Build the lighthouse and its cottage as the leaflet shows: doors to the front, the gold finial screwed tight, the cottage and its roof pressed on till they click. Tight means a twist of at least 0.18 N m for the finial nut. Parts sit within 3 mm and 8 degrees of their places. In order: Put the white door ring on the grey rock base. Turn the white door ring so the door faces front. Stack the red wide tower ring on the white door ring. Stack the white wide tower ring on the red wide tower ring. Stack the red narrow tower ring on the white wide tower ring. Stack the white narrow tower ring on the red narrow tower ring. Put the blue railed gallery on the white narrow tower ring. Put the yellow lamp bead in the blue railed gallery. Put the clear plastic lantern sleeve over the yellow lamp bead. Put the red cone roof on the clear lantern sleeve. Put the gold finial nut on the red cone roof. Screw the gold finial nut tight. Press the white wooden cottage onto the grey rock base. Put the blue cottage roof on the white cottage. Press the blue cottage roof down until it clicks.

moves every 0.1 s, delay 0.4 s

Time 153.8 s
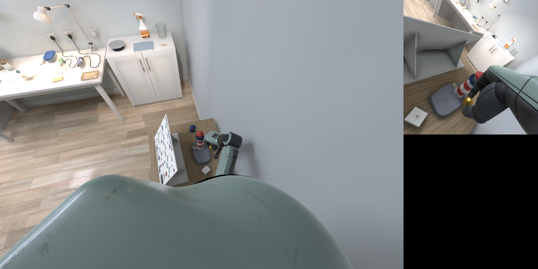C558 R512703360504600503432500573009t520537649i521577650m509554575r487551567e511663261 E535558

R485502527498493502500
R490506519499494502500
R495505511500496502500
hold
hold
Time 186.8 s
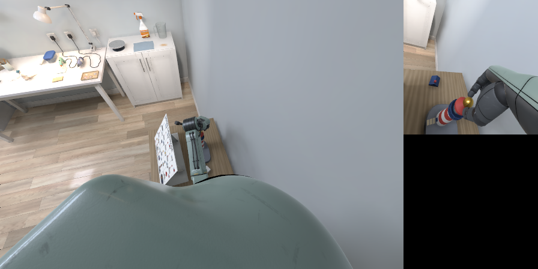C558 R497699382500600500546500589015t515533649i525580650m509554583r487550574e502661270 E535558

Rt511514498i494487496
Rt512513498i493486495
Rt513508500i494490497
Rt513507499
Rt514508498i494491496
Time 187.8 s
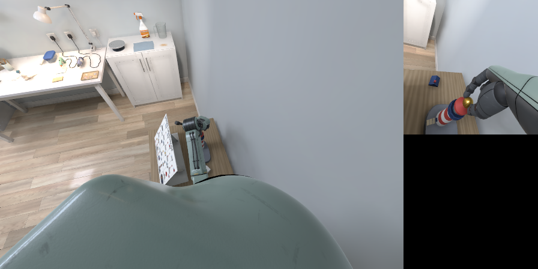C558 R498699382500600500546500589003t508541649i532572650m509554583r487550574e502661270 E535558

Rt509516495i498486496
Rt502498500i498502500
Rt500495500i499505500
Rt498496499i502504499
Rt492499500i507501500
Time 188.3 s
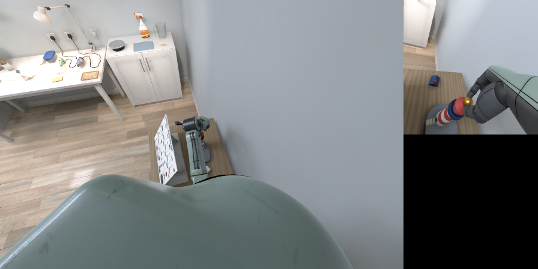C558 R498700382500600500546500589009t518537649i521576650m509554583r487550574e502661270 E535558

Rt487504500i513497500
Rt484508500i514493500
Rt489509500i510491500
Rt498511499i502490499
Rt508513499i495487497
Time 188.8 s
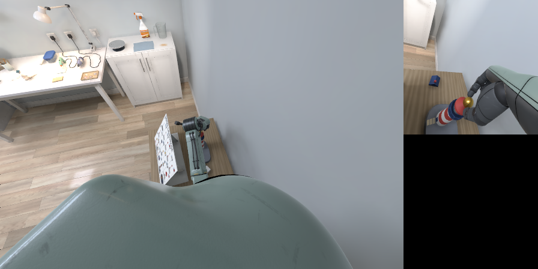C558 R497699382500600500546500589014t511534649i528580650m509554583r487550574e502661270 E535558

Rt513514498i493486496
Rt513508500i494490497
Rt514507499
Ri494490496
R500501500t514509497i494490495
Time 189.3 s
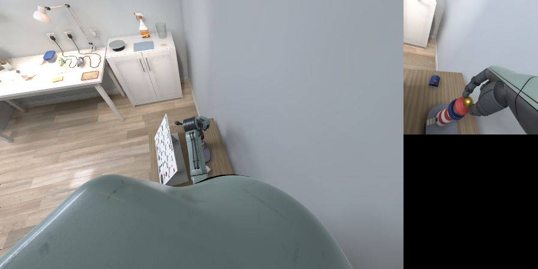C558 R498699382500600500546500589000t503546648i535569650m509554583r487550574e502661270 E535558

Rt513510497i493489495
Rt514512496i494489495
Rt514513495i494488495
Ri495487495
Rt511515495
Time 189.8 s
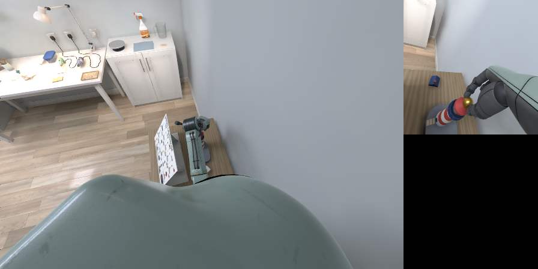C558 R498699382500600500546500589004t509540649i530573650m509554583r487550574e502661270 E535558

Rt503499500i497501500
Rt501497499i500505500
Rt500496499
Rt495498500i505502500
Rt489501500i511498500
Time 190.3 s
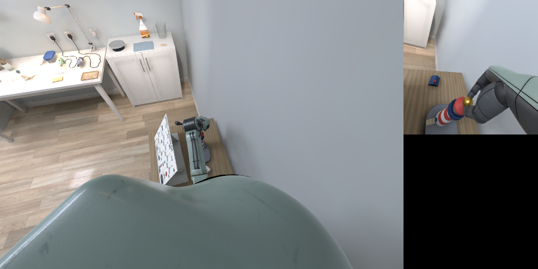C558 R498700382500600500546500589009t519537649i521576650m509554583r487550574e502661270 E535558

Rt484507500i515494500
Rt486509500i513492500
Rt494510500i505491499
Rt505512500i497489498
Rt512514498i493486496
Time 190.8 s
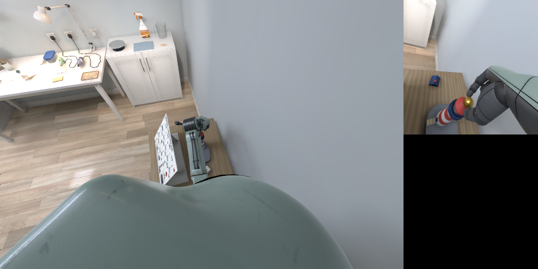C558 R497700382500600500546500589012t508535648i531578650m509554583r487550574e502661270 E535558

Rt514509499i494489497
Ri495490497
Rt513508499i494491497
Rt513509498i494490496
Rt513510497i493490495
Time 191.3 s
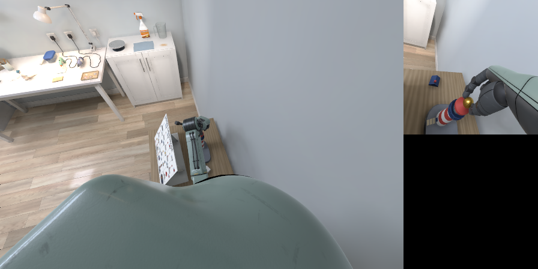C558 R498700382500600500546500589000t504545648i535569650m509554583r487550574e502661270 E535558

Rt514511496i494489495
Rt514513495i494488495
Rt513514495i495487495
Rt512515495i496487495
Rt504500500i496501500
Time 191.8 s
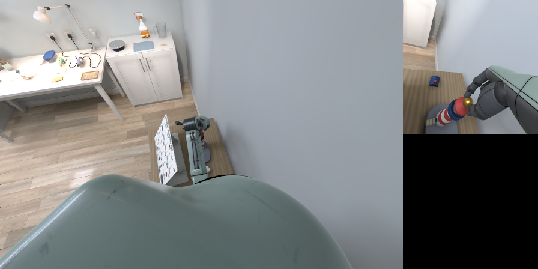C558 R498700382500600500546500589005t510540649i529574650m509554583r487550574e502661270 E535558

Rt502498500i499503500
Rt500496499i500505500
Rt498497499i503503499
R500500500t491500500i508500500
Rt486505500i514496500
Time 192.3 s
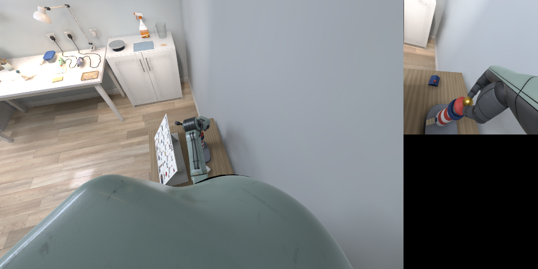C558 R498700382500600500546500589011t518536649i521578650m509554583r487550574e502661270 E535558

Rt485509500i514492500
Rt491510500i509491500
Rt501511500i500490499
Rt509513499i494487497
Rt512514498i492486496
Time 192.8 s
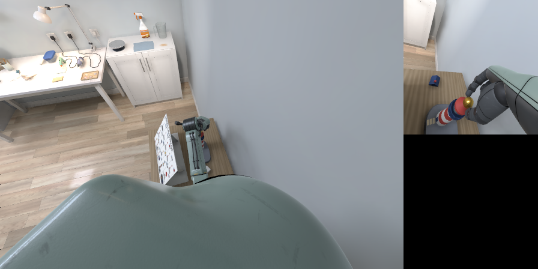C558 R498700382500600500546500589009t505537649i535577650m509554583r487550574e502661270 E535558

Rt513508499i494490497
hold
Rt514508498i495490495
Rt514509497i494490495
Rt514510496i493489495
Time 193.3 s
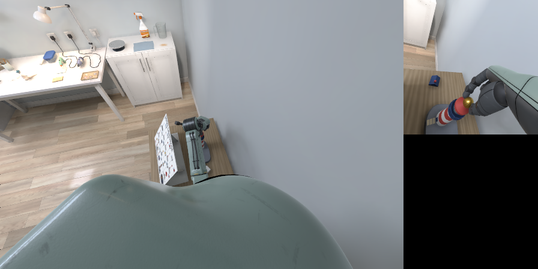C558 R498700382500600500546500589000t504545649i534570650m509554583r487550574e502661270 E535558

Rt514512496i493488495
Rt513513495i494487495
Rt512515495i496487495
hold
Rt502499500i498502500
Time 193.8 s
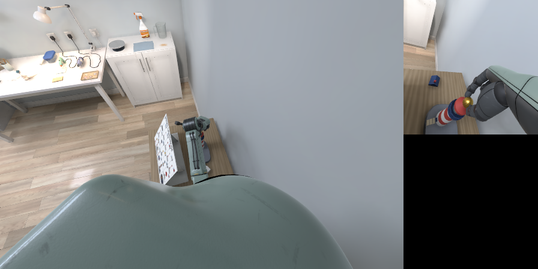C558 R498700382500600500546500589006t512539649i528574650m509554583r487550574e502661270 E535558

Rt500496500i499505500
Rt498496500i500505500
Rt494498500i506502500
Rt488503500i512497500
Rt485507500i515492500
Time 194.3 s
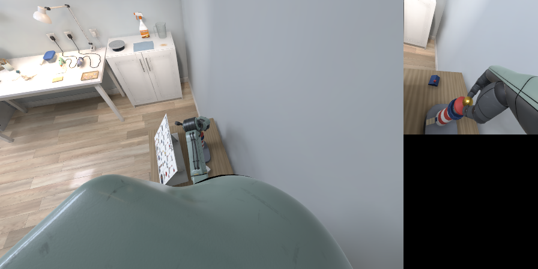C558 R498700382500600500546500589011t519536649i521578650m509554583r487550574e502661270 E535558

Rt488509499i511491499
Rt496510499i503491499
Rt506513499i496488498
Rt512514498i493486496
Rt513508500i494489497
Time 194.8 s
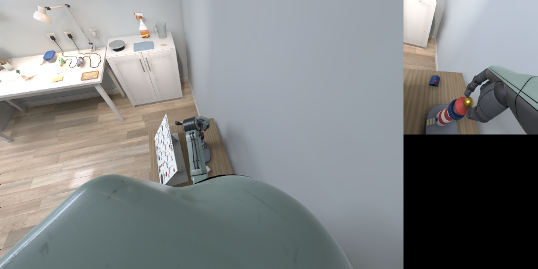C558 R497700382500600500546500589006t503539649i537574650m509554583r487550574e502661270 E535558

Rt513508499i495490496
Rt513508499i494490496
Rt514509498i494490496
Rt514510497i493489495
Rt514511496i493489495
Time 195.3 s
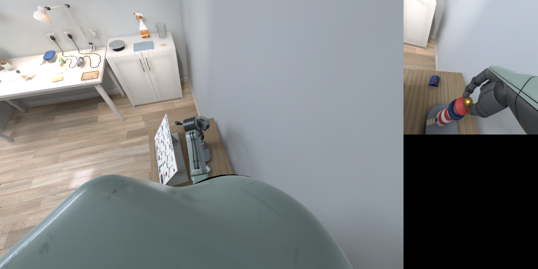C558 R498700382500600500546500589000t505544649i534570650m509554583r487550574e502661270 E535558

Rt514512496i494488495
Rt513514495i495487495
Ri497486495
Rt503499499i496501499
Rt501497500i499504500
